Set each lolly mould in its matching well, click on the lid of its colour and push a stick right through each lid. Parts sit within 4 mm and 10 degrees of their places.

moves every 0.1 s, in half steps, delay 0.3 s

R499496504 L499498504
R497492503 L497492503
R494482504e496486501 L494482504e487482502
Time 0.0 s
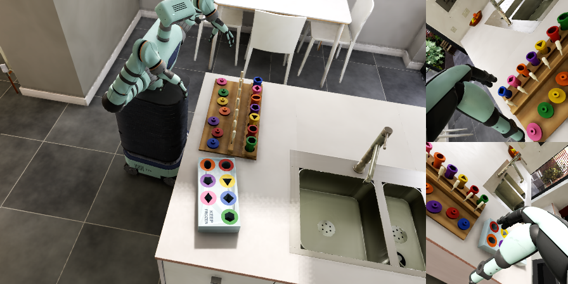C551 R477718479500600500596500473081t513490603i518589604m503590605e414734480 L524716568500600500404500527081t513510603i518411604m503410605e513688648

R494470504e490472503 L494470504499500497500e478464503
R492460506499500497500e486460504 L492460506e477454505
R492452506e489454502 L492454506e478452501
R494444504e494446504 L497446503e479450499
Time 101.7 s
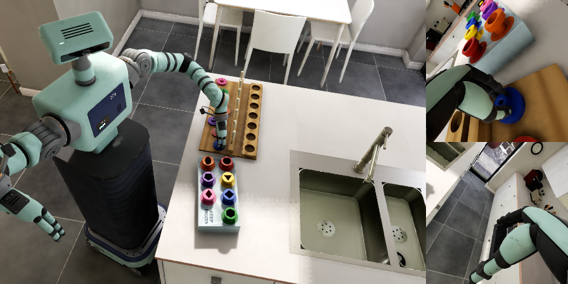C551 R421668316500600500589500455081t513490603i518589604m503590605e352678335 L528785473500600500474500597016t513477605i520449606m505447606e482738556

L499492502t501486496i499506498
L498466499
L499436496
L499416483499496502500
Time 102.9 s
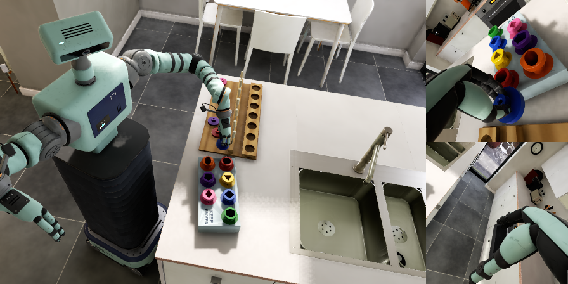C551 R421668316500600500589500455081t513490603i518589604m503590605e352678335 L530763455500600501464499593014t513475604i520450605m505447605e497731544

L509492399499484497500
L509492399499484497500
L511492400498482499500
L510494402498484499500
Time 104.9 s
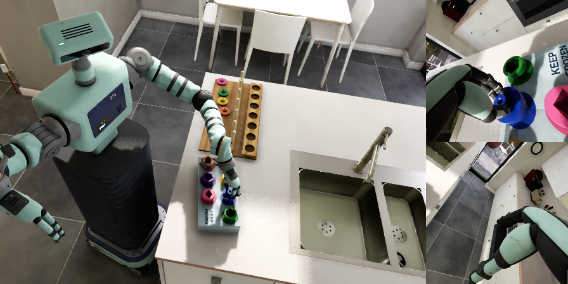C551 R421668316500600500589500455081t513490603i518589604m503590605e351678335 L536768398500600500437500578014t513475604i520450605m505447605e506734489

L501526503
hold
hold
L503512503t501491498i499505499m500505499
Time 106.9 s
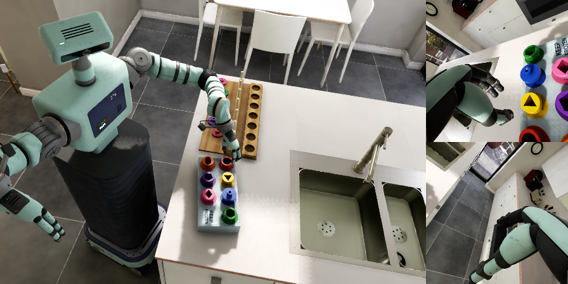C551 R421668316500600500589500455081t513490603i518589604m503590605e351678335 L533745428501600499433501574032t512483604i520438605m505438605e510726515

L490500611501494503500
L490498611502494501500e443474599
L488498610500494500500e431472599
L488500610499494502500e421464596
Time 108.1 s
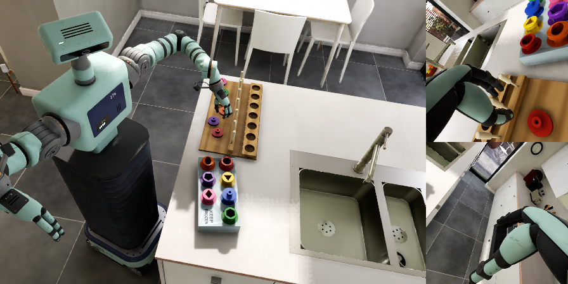C551 R421668316500600500589500455081t513490603i518589604m503590605e352678335 L527755490500600499426500567032t512483604i520438605m505438605e474719570

L499558504
L497534501
hold
L500498500
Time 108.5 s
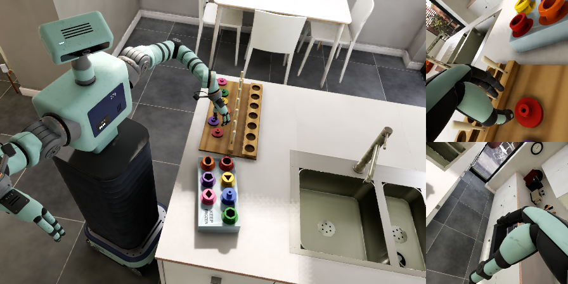C551 R421668316500600500589500455081t513490603i518589604m503590605e352678335 L527771492500600500426500567032t512483604i520438605m505438605e469730569

hold
L500500500
L496516501
L494534500
L496542501
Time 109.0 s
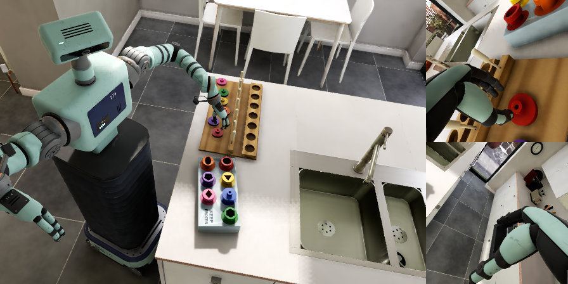C551 R421668316500600500589500455081t513490603i518589604m503590605e352678335 L527775492500600500426500567032t512483604i520438605m505438605e468733569

L499540502
L500522500
L498506499
hold
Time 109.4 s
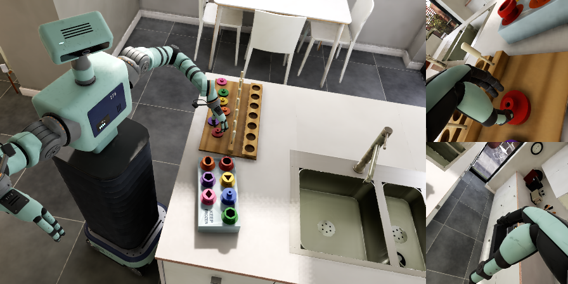C551 R421668316500600500589500455081t513490603i518589604m503590605e352678335 L526782492500600500426500567032t512483604i520438605m505438605e466737568

hold
Lt501497500i500502500m500502500
Lt501495500i500505500m500505500
hold
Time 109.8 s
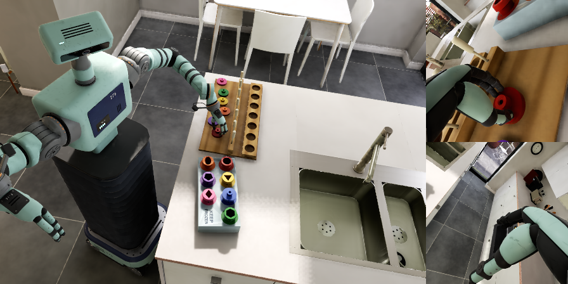C551 R421668316500600500589500455081t513490603i518589604m503590605e352678335 L526785492500600500426500567032t512483604i520438605m505438605e466739567

Lt500496500i500505500m500505500
Lt500497500i500505500m500505500
Lt500497500i500505500
Lt500497500i500505500m500505500
Lt500501500i500505500m501500500
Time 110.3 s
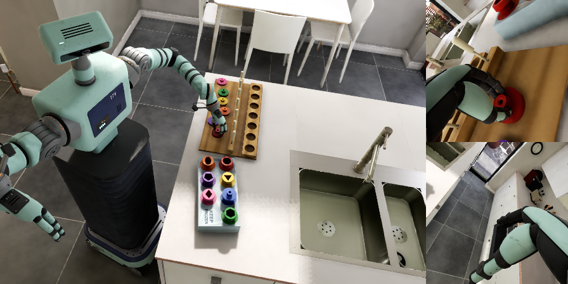C551 R421668316500600500589500455081t513490603i518589604m503590605e352678335 L526785492500600500426500567022t513478604i520444605m505444605e465739567

Li500505500m500499500
Lt500499500i499501500m500501500
Lt501492498i499501499m500504499
Lt501489498i499501499m500505499
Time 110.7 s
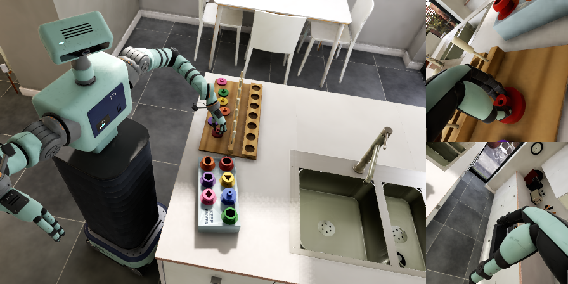C551 R421668316500600500589500455081t513490603i518589604m503590605e352678335 L526785492500600500426500567017t513478605i521449606m506446605e466739567

L499492502t500493498m500503499
L499468502t500493498i499503499m500504498e505488504
L500440500t500492498i499504499m499505498
L501420492t500491498i499505499
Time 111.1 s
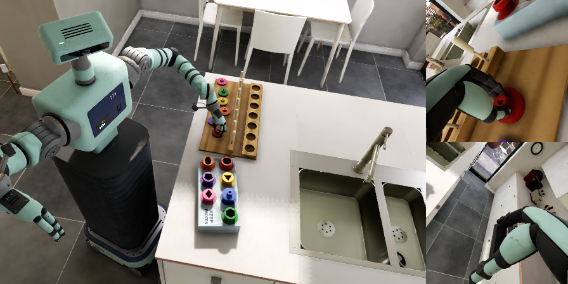C551 R421668316500600500589500455081t513490603i518589604m503590605e352678335 L526785492500600500426500567015t513476604i520449605m506447606e466739567

L502410482500498500500
L506414464m500505498
L508428444500496500500t500490497i500505498m500506498
L511456424t500488497e570504448
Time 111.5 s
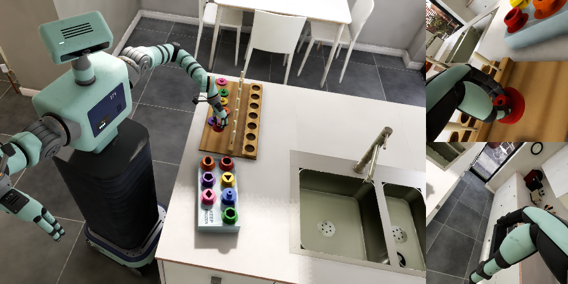C551 R421668316500600500589500455081t513490603i518589604m503590605e352678335 L527772491500600500425500567015t513475604i520449605m505447605e469733568

L514480410498496499500t501487496i499506497m500507497e571532429
L516492404498494499500i499505498
L515496406500494500500
L513496405498494499500
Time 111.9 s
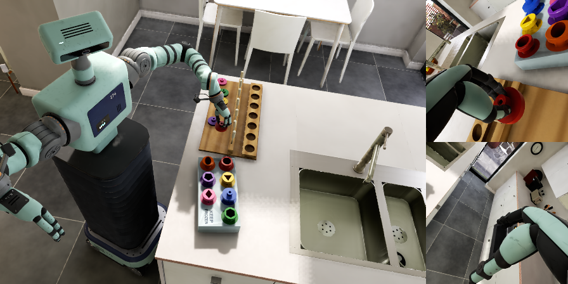C551 R421668316500600500589500455081t513490603i518589604m503590605e351678335 L529760477500600501424500565014t513475604i520450605m505447605e482727562

L513498405498496499500
L512500409498496499500
L511502417498496499500
L508516439498496499500
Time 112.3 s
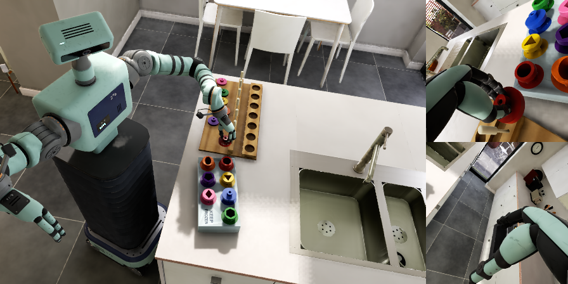C551 R421668316500600500589500455081t513490603i518589604m503590605e352678335 L532759456500600500421500561014t513475604i520450605m505448605e496734543

L504526463
L501518485
hold
hold
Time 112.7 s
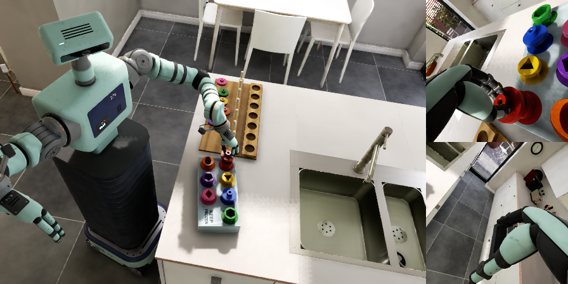C551 R421668316500600500589500455081t513490603i518589604m503590605e352678335 L535762439500600500419500559014t513475604i520450605m505448605e503737525

hold
hold
hold
L499504502
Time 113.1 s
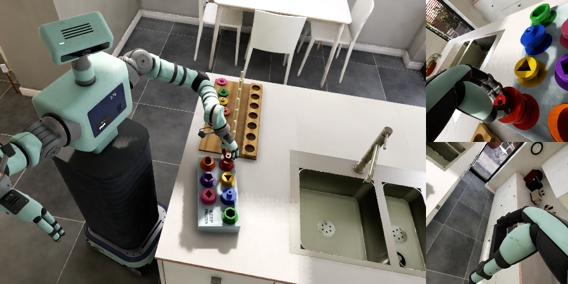C551 R421668316500600500589500455081t513490603i518589604m503590605e351678335 L535764438500600500419500559014t513475604i520450605m505448605e502739523

L497512503
L497516503
L499518504t500488496
L499518504
L499518504
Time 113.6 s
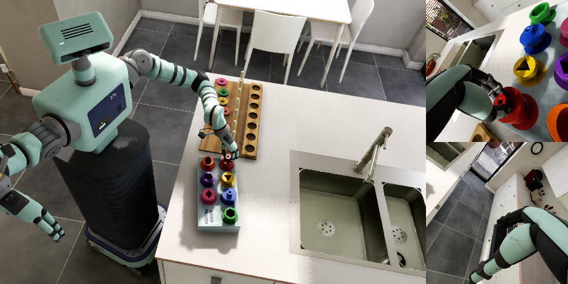C551 R421668316500600500589500455081t513490603i518589604m503590605e351678335 L535765438500600500419500559014t513475604i520450605m505448605e502740523

L499520502
L499524502
L501524504
L503524503
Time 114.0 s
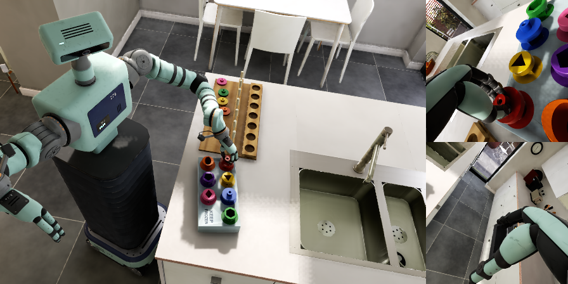C551 R421668316500600500589500455081t513490603i518589604m503590605e351678335 L535769438500600500419501559014t513475604i520450605m505448605e501742524

L503524503
hold
L503522503t501491498i499504499m500505499
L503512503t500497500i500501500m500502500
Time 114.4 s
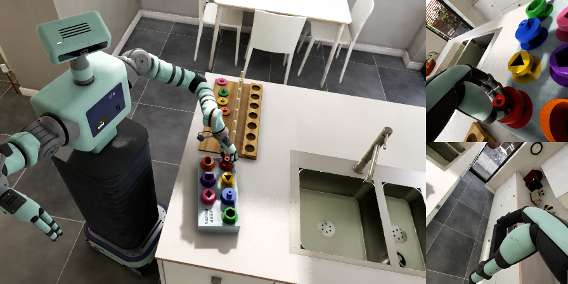C551 R420668316500600500589500455081t513490603i518589604m503590605e351678335 L534769438501600499419501559014t513475603i520450605m505448604e500742523

L503500503t500501500i500499500m500499500
L501498503t500501500i500498500
L499494502t500502500i500498500m500498500
L498466506t500502500i500497500m500497500
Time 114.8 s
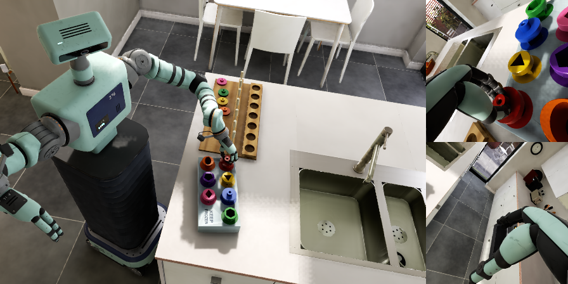C551 R420668316500600500589500455081t513490603i518589604m503590605e352678335 L534769438500600500419501559015t513476604i520450605m505447605e501742523

L496434513500498500500t500506500i500492500m500493500e514474503
L492418537t500506500i500491500m500493500
L487422563500498500500t500504501
L485440588500496500500
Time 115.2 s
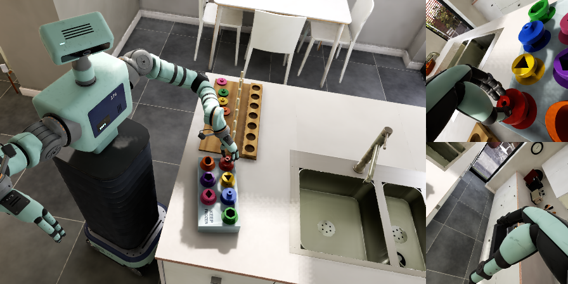C551 R421668316500600500589500455081t513490603i518589604m503590605e352678335 L535764439500600500419500559020t513478604i520447605m505445605e502740524

L484462602500496500500
L482480608500496500500
L480492609501496503500i500499501e443468601
L479496611501496503500e429470598
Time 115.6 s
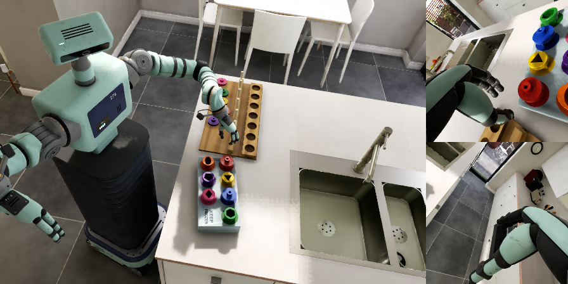C551 R421668316500600500589500455081t513490603i518589604m503590605e351678335 L532750453501600500418501557032t512483604i520439605m505439605e502731534

L479498611502494501500e417466594
L481502607e410470586
L480508603502496501500e406486572
L482520597502496501500e405512556
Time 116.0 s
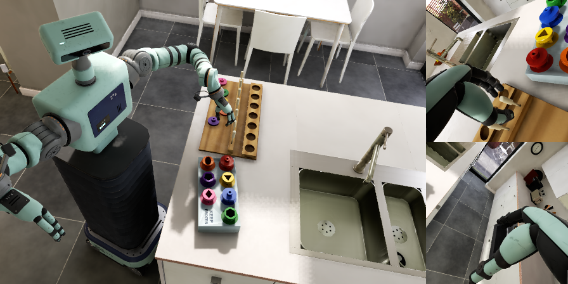C551 R421668316500600500589500455081t513490603i518589604m503590605e352678335 L528749477500600499416501554033t513483605i520438606m505438605e490724556

L484532590502496501500e409534539
L488546574502496501500e419548521
L491558558
L494566542
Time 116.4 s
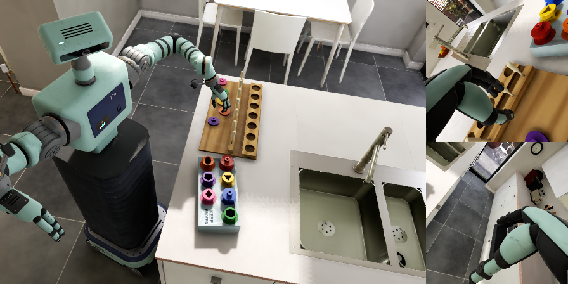C551 R421668316500600500589500455081t513490603i518589604m503590605e351678335 L524752498500600499414500552033t513483605i520438606m505438605e470722572

L495568528502498501500
L497564516
L499558508
L499534504
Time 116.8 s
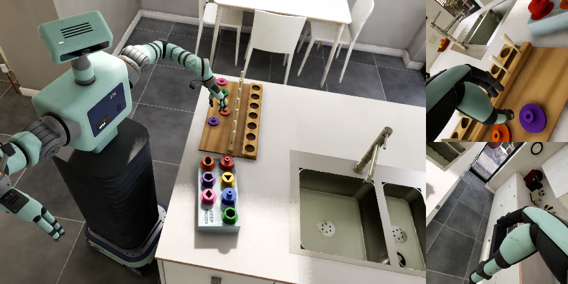C551 R421668316500600500589500455081t513490603i518589604m503590605e351678335 L523765509500600500414500550033t513483605i520438606m505438605e454733574

L499510502
hold
hold
L497516497e491522490
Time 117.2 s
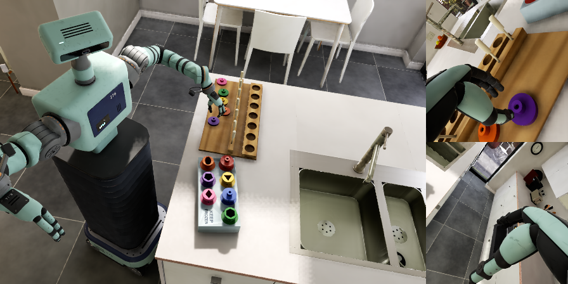C551 R421668316500600500589500455081t513490603i518589604m503590605e351678335 L522775511500600500413500550033t513483605i520438606m505438605e449740572

L495536496e484534486
L496542499
L498538499
L500522500
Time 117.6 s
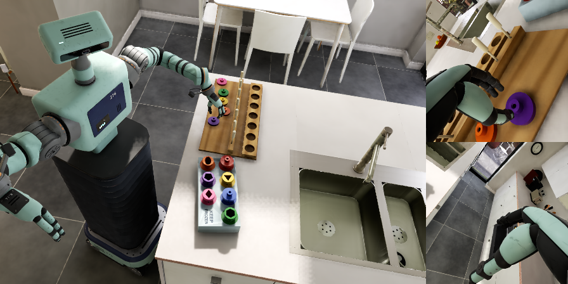C551 R421668316500600500589500455081t513490603i518589604m503590605e351678335 L522778511500600500413500550033t513483605i520438606m505438605e448742571

hold
hold
hold
Lt500494500i500507500m500504501
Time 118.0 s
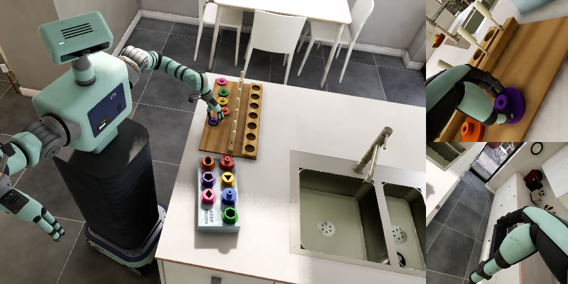C551 R421668316500600500589500455081t513490603i518589604m503590605e352678335 L522785510500600500413500550033t513483605i520438606m505438605e446747569

hold
Li500507500m500504501
Lt500495500i500507500m500506500
Lt500496500i500507500m500506500
Lt500496500i500507500m500506500
Lt500500499i499502499m500506499
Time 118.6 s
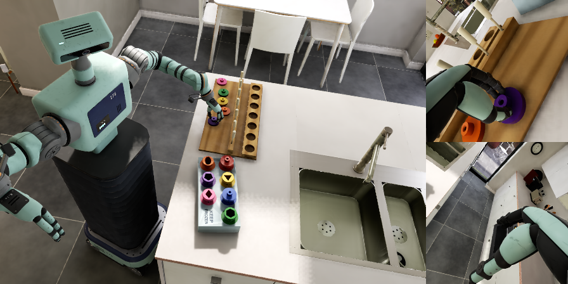C551 R421668316500600500589500455081t513490603i518589604m503590605e352678335 L522785510500600500413500550023t513478605i520444606m505442606e446747569

Lt500496499i499504499m500502499
Lt501489497i499505498m500503498
Lt502484496i499507498m500504498
L498480499t501488497i499506498m500504498
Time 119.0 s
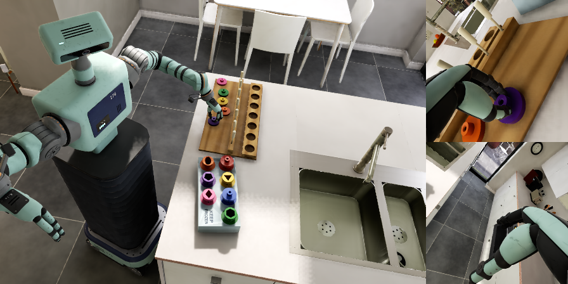C551 R421668316500600500589500455081t513490603i518589604m503590605e352678335 L522785510500600500413500550016t512477605i521449606m505448606e446747569

L499450497
L499424485
L498414463500502500500
L497428435500504500500t501488497i498507498m500505498
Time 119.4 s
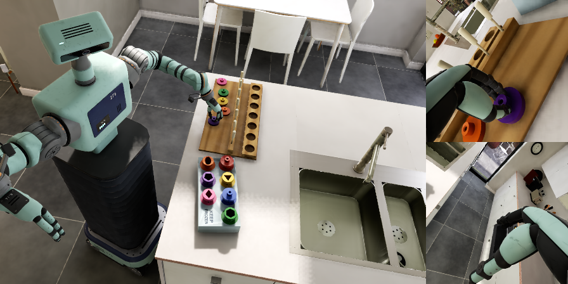C551 R421668316500600500589500455081t513490603i518589604m503590605e352678335 L522784510500600500413500550014t513475605i521450606m505448605e446746569

L494456411498506499500t501487496m500506498e580488476
L495476397498506499500t502485495i498508497m500506497e586506459
L494484392500508500500e591514444
L494488392500508500500e588520433
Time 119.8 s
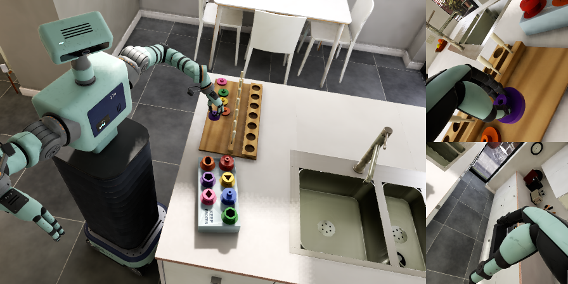C551 R420668316500600500589500455081t513490603i518589604m503590605e352678335 L521768502500600501414500551014t512475605i521450606m505448605e457737572

L492490392497508501500t501486496e583526423
L492488392497508501500e576528412
L492488394498508499500e569526403
L492488394498508499500e560520398
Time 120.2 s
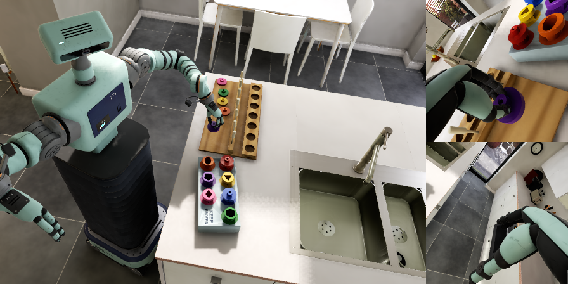C551 R421668316500600500589500455081t513490603i518589604m503590605e351678335 L520764480501600501417500555014t513475604i520449606m505448605e476739560

L492488394497508501500e550518395
L492486394498506499500
L490488393498506499500
L491490396498508499500
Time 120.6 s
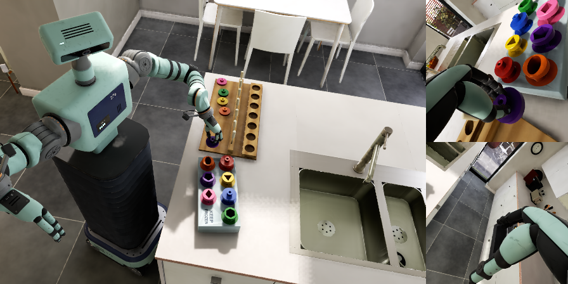C551 R421668316500600500589500455081t513490603i518589604m503590605e352678335 L518762456500600501420500560014t512475604i520450606m505448605e492745539

L492492400498508499500
L492500417497506501500
L495516441497504501500
L496520467498502499500
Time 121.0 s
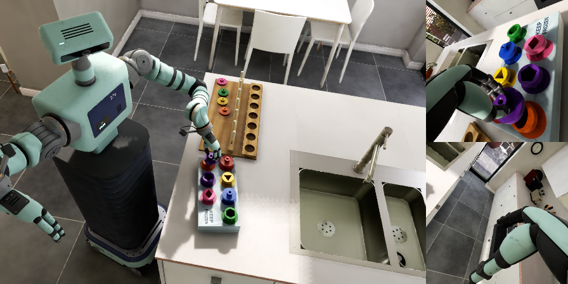C551 R421668316500600500589500455081t513490603i518589604m503590605e352678335 L517760432500600501423500564014t512475604i520450606m505448605e500746516

L499510491
L499500502
hold
hold
